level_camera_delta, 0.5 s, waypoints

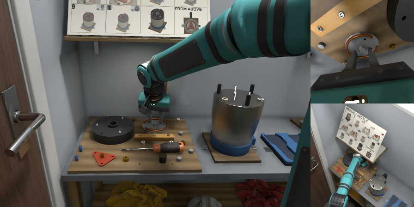R 13 409 767, 6 94 34, -98 0 18, 31. Base. Camera 451, 1 41 91, 100 -3 0

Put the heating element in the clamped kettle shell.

R499511501
